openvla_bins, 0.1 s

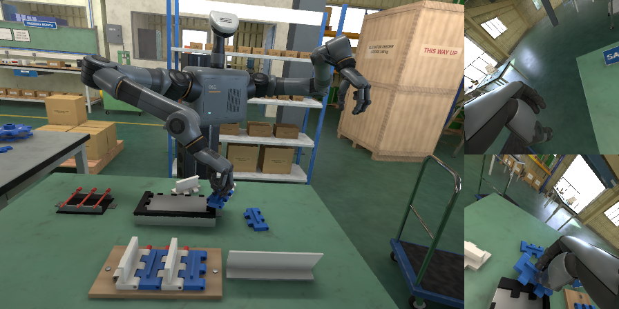R -38 106 747, -3 94 33, 96 12 -26, 1, tips 16 39 123, 24 56 125, 6 56 125, -13 42 57. L 403 -159 870, -8 93 36, -56 -34 76, 38, tips 17 -20 124, 26 -74 125, 6 -74 125, -13 -40 67. Base. Camera 458, 8 -93 -36

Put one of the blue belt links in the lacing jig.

119 127 129 129 115 122 0 128 128 128 128 128 128 128 128 128 128 128 128 128 128 128 128 128 128 102 128 128 128 128 128 128 128 128 128 128 128 128 128 128 128
